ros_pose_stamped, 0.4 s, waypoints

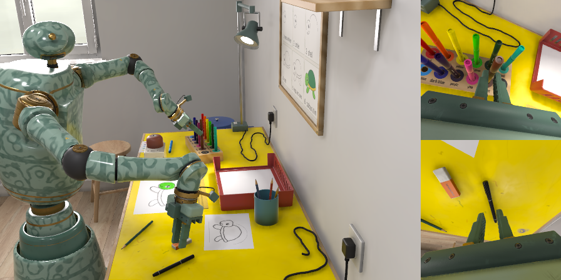R 521 -510 74, -21 -15 -97, 58 -82 0, 23. L 604 259 125, 69 15 -71, 22 -98 0, 11. Base. Camera 578 -1602 769, 4 94 -35, 100 -6 -4
right_pose: {position: {x: 0.5211, y: -0.5102, z: 0.0739}, orientation: {x: 0.945, y: 0.301, z: -0.125, w: 0.040}}
right_gripper: {position: 0.0232}
left_pose: {position: {x: 0.6044, y: 0.2588, z: 0.1248}, orientation: {x: -0.918, y: -0.100, z: -0.380, w: 0.042}}
left_gripper: {position: 0.0112}
base: {forward: 0.0000, left: 0.0000, turn_left: 0.000}

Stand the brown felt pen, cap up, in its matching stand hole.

right_pose: {position: {x: 0.5209, y: -0.5100, z: 0.0742}, orientation: {x: 0.945, y: 0.301, z: -0.125, w: 0.040}}
left_pose: {position: {x: 0.6046, y: 0.2587, z: 0.1231}, orientation: {x: -0.918, y: -0.100, z: -0.380, w: 0.042}}
left_gripper: {position: 0.0002}
